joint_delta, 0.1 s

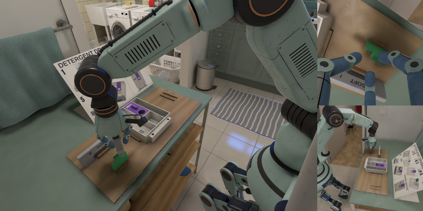R joints -53 28 84 -11 62 -44, 323 431 905, 0 -1 -100, -20 98 -1, 31, tips 0 -23 147, 20 12 147, -20 12 146. Torso joints 156. Base. Camera -15 532 1327, 60 -48 -63, -65 -76 -5

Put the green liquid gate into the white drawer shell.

R491503502504493508501t500500500i500500500m500500500 B500500500
